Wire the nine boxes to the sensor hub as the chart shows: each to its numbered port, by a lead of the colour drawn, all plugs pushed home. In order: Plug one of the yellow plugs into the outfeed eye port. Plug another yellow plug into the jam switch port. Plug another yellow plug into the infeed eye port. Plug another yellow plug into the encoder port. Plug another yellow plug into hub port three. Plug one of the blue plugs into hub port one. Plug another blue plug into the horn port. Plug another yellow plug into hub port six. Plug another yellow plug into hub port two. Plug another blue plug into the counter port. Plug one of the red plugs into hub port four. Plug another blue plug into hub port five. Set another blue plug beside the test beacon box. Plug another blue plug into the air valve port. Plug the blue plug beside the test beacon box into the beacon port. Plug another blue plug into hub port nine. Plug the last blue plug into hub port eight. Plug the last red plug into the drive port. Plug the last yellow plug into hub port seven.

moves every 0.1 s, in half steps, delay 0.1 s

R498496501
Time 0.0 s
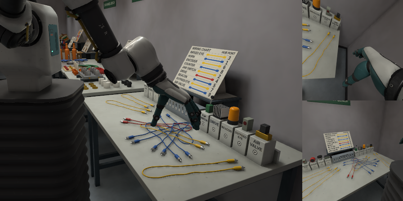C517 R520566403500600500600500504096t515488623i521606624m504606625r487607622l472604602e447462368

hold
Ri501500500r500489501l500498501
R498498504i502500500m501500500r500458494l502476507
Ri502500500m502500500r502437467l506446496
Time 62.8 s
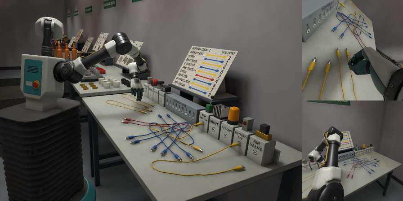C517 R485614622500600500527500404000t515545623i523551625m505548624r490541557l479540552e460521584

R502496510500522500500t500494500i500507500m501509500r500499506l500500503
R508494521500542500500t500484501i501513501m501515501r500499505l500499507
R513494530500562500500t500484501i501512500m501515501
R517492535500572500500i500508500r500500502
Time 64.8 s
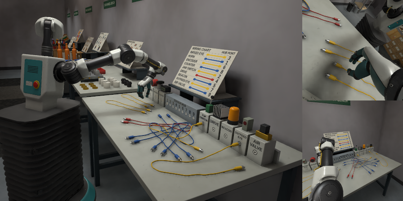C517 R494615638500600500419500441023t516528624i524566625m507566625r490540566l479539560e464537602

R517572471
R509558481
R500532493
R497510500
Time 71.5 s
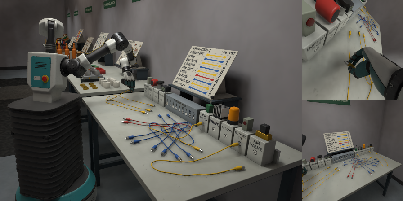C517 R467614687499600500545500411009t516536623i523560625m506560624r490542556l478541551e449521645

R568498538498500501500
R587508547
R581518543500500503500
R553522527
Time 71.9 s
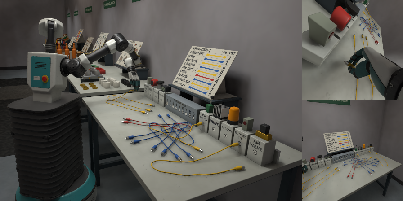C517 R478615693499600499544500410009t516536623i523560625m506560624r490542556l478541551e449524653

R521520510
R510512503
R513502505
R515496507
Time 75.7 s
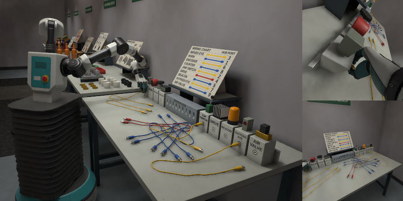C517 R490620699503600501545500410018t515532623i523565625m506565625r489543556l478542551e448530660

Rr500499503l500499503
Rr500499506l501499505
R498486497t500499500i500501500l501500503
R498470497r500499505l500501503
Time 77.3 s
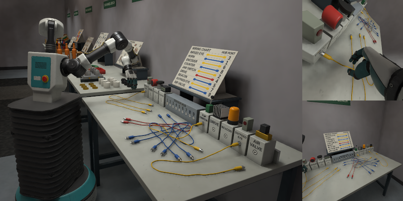C517 R471611689500600500545500411022t514528624i524566625m506566625r490540566l479539560e448521646

R535500459500550500500
R552500442500570500500
R559500432500582500500
R561500430500586500500
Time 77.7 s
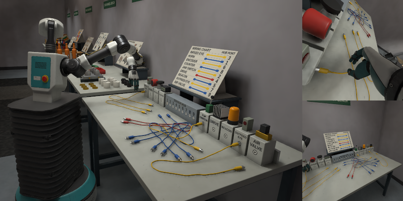C517 R476611684500600500521500402022t514528624i524566625m506566625r490540566l479539560e454528641

R558500430500586500500
R558500433500582500500
R542500449499560498500
R526498467499538498500
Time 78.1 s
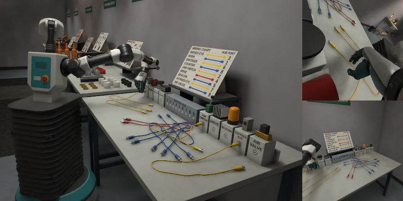C517 R490612668499600501456500410022t514528624i524566625m506566625r490540566l479539560e461541630

R509496484499518498500
hold
R498496497
hold
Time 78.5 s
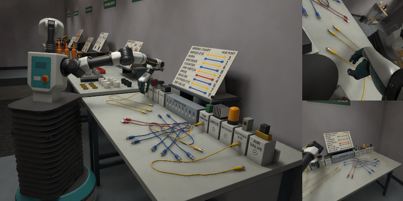C517 R494612664499600500440500420022t514528624i524566625m506566625r490540566l479539560e462544628

R498496497500500500500
R496496498 B497499500
B488497500
B476493500
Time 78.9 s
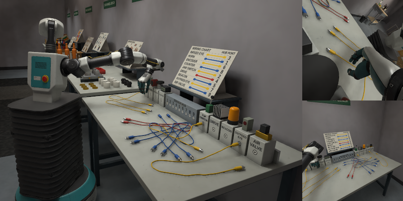C517 R494613664500600500440500420022t514528624i524566625m506566625r490540566l479539560e462544627

B464490499
B455487499
B450486499
B448485499
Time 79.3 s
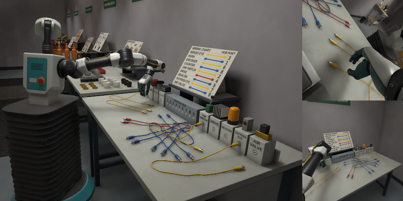C517 R495612645499600501440500420022t514528624i524566625m506566625r490540566l479539560e462544611

B449485499
B454487499
B462489499
B473492499
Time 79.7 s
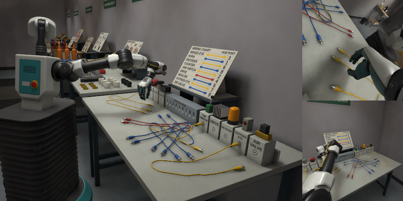C517 R496613623499600500440500420022t514528624i524566625m506566625r490540566l479539560e463544590

B487496499
hold
hold
hold
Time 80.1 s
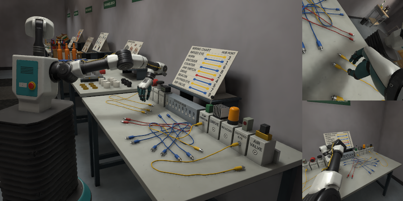C517 R496612618500600500440500420022t514528624i524566625m506566625r490540566l479539560e463544582

hold
hold
hold
hold
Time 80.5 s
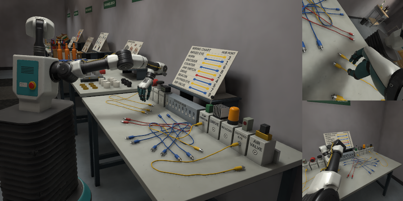C517 R496612618499600500440500420022t514528624i524566625m506566625r490540566l479539560e463544582

R498500497
R508520490
R518546480500502500500
R522566475
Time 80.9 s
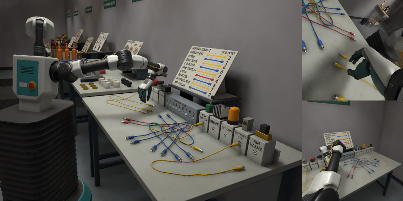C517 R498616617500600500440500420022t514528624i524566625m506566625r490540566l479539560e464545582

R520572476499502498500
R511556485
R503532493
R498510497502500499500
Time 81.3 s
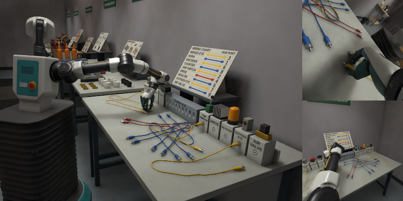C517 R502629614500600499439499421022t514528624i524566625m506566625r490540566l479539560e465550586

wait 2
Rt501499500
Rt501499501
Rt501504500i500495500m500495500
hold
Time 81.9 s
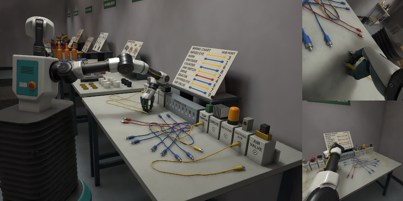C517 R502629614500600500439500421022t514528624i523566625m506566625r490540566l479539560e465550586

Rt501505500i500495500m500495500
Ri500495500m500495500
Rt500504500i500494500m500495500
Rt500505500i500494500m500497500
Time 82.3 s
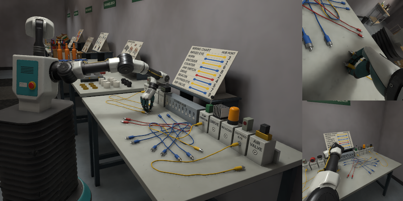C517 R502629614500600500439500421014t515531625i524561626m506560625r490540566l479539560e465550586

Rt500501500m500501500
Rt501509497i499496498m499496498r500500499l500500499
Rt502517494i498493497m499492496r500500497l500500497
Rt503524492i498490496m499489495l501500497
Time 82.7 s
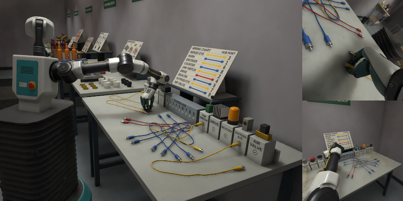C517 R502629614500600500439500421012t515531625i524558626m506558626r490540566l479539559e465550586

R496498498t503522492r500500497
R496492498i498489496r500500497l501501497
R496480498t502521492m500489495
R496462498r500500497l500500498
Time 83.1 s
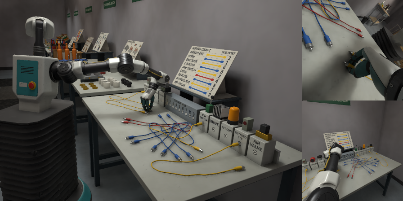C517 R502629614500600500439500421009t515533624i524558626m506558625r490540562l479539556e465550586

R494450499r500501497l500500498
R493446497
R492452503500496500500
R489466512500486500500r500501498l500501498
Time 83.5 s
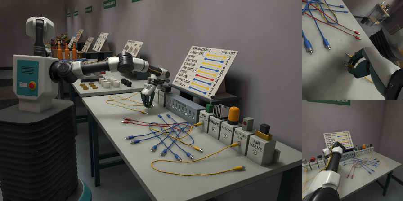C517 R502623614500600500439500421009t515534624i523558626m507557625r490540559l479540553e464548583

R483478531500470500500
R472486551500452500500
R464488567500438500500r500501499l500501499
R461490574500432500500
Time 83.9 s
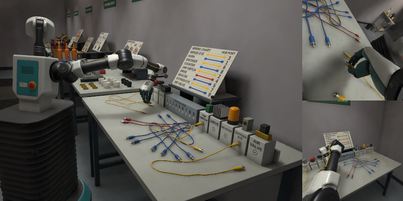C517 R499617620500600500455500411009t515534624i523558626m507557625r490542557l478541551e463543587

R464490574500432500500
R464490571500432500500
R464490571502432499500
R463490572502434499500
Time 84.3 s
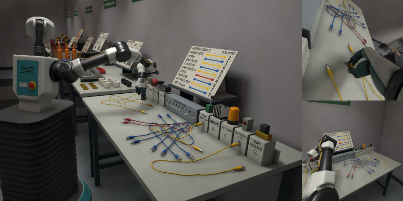C517 R492615635500600499502499400009t515534624i523558626m507557625r490542556l478542551e457533599

R468490562500442500500
R477492543501458502500
R487494524503478500500
R494494509503492500500
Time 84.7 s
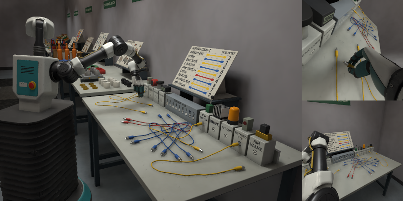C517 R485615648500600499541499409009t515534624i523558626m507557625r490542556l478542551e451526607

hold
hold
hold
hold
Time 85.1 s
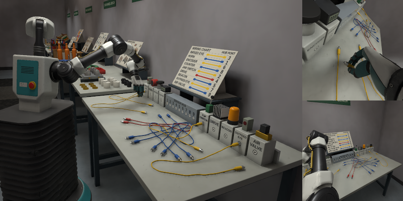C517 R485614649500600500545500410009t515534624i523558626m507557625r490542556l478542551e451525608

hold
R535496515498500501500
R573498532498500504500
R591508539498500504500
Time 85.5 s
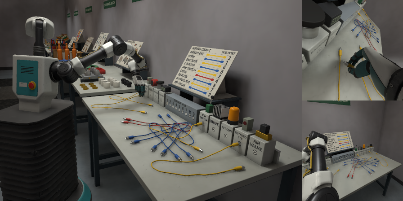C517 R489614651499600499544500410009t515534624i523558626m507557625r490542556l478542551e450526609

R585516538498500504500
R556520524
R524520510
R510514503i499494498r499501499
